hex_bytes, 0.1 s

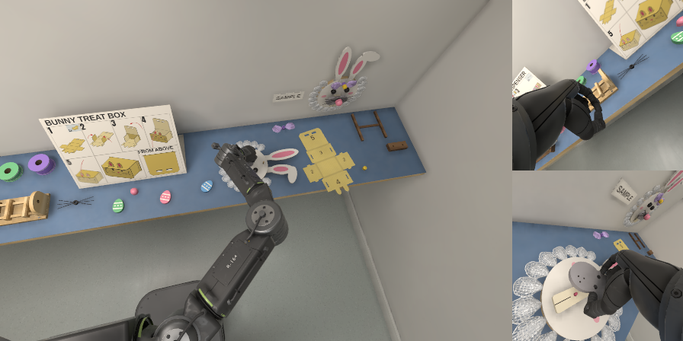R 15 939 465, -3 100 3, 74 0 67, 22, tips 13 15 91, 14 62 91, 5 38 53, -9 36 47, -18 35 43. L -733 868 93, 0 100 0, 21 0 -98, 0, tips 14 -34 90, 17 -43 92, 6 -37 57, -8 -35 51, -18 -34 46. Base. Camera 1019, 6 91 41, 100 -7 0

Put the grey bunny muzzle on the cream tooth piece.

7F67F280C7F780C8E9E98800800800800800800800800800800800800800800800800800800800800800FFF800800800800800800800800800800800800800800800800800800
